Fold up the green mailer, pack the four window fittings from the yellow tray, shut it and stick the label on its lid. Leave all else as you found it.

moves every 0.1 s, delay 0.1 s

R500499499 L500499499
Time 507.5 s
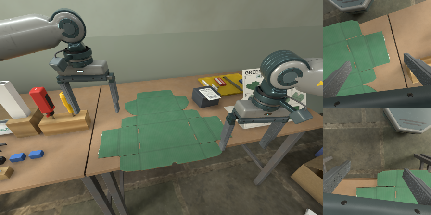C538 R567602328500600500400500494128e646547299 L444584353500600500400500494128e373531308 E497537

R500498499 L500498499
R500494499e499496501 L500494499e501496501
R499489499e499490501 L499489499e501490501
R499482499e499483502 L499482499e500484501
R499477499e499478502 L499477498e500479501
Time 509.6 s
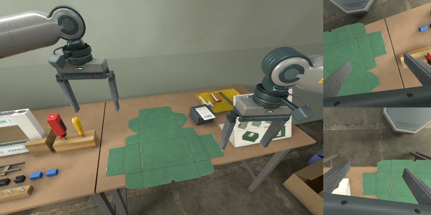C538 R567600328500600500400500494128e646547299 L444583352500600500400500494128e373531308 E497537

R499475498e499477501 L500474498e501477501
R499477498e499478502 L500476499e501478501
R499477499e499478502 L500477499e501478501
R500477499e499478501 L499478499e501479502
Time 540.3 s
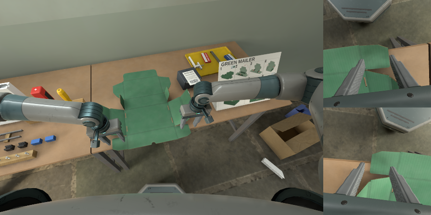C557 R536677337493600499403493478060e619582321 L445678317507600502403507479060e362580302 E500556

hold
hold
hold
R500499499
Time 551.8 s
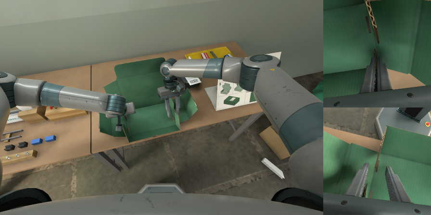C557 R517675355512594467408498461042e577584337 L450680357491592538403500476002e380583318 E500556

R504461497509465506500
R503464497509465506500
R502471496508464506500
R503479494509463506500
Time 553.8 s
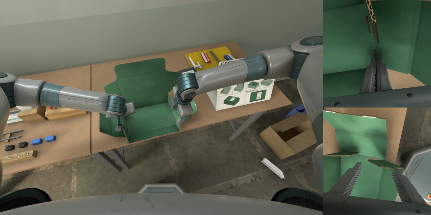C556 R520663346495599516525517405076e603567334 L450680357490592539403500476002e380583318 E500556

R494501516
R492500524
R491502527
R492506528 L501502499498501500500
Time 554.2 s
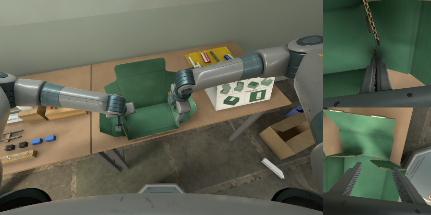C556 R518663352496599515526516405076e601567335 L449681357490592539403500476002e380583319 E500556

R492509527 L500497499499500500500
R492512525 L500496499500500500500
R493514521501500500500
R495515514495500499500
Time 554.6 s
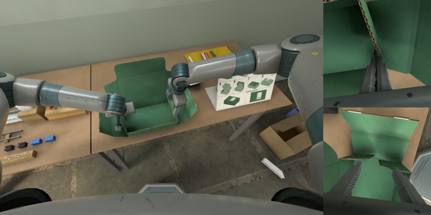C557 R515664360496599515526516405075e597567336 L450680356491592538403500476002e380583318 E500556

R497514506490500498500
R499511501490501498500e485504504
L501499500
hold
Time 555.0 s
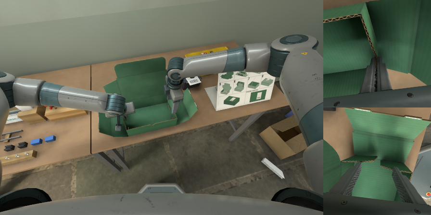C557 R514666363499600505526505404075e591568338 L449680356490592538403499476002e380583318 E500556

hold
hold
R500508499499500500500 L501499500500500499540
R499509499497500500500 L501495498499500500540
R499510499496500500500 L500479491492499500527
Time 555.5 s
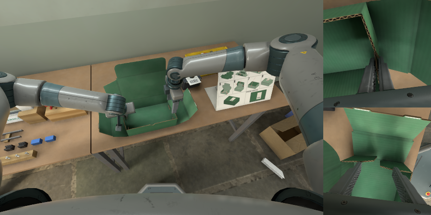C557 R514666363499600504526505404075e590568338 L450679357490592538403500476023e380583318 E500556

R499511499496500500500 L498461482485498500500e494467507
L490449476481498499500e487456503
L479449471480498500500
L466455470481498500500
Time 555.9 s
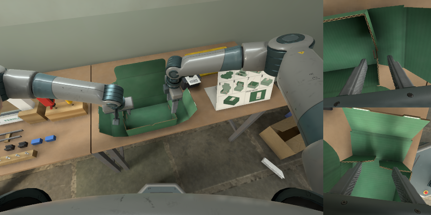C556 R513666364500600502526502403074e589568339 L449669352490596526403497475050e378574320 E500556

L456462470484499499500
L448470471486499499500
L443476473489499499500
L440485476
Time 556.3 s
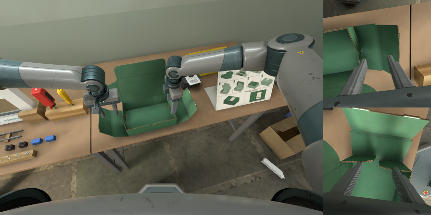C556 R513667364500600502525502403074e589568339 L435655342491599508404493474050e365563312 E500556

L441497480e460490450
L454518486499500497500e470501457
L473535492501500493500e480510467
L500541500503500488500e490518480
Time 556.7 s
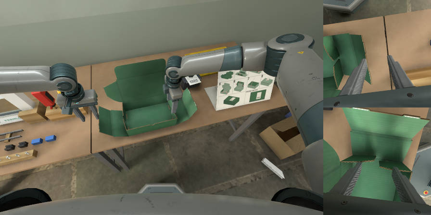C556 R514667364500600502525502403074e589568339 L416653335492600502404493474050e351559295 E500556

L523535506504500484500e497518491
L541523511506500480500e500516496
L548513513506500477500
L549506513507500474500
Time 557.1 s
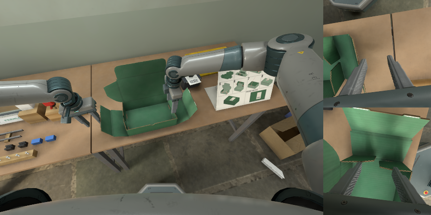C556 R514666364500600502525502403074e589568339 L420666336509599506404510474050e349565290 E500556

L547501512508500472500
L551499513508500473500
R501510498498500501500 L551498513507500477500
L550496513504500485500e511514514
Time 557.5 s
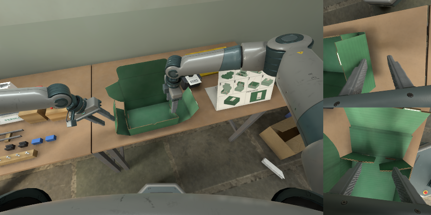C556 R514667364500600501526501403074e589568339 L436667340539591514412541476050e348569286 E500556

L547498512e517513524
L540502509502499502500e523513531
R503510499499500500500 L533507507503498510500e526514534
L521512503504497518500
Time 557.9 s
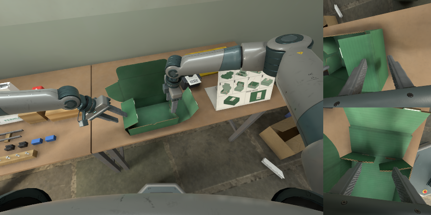C556 R513667364500600501526501403074e589568339 L452666345550585518418553478050e352574292 E500556

L512516501506495524500
L504518499508494528500
L500518498510494529500
L497517497512495528500
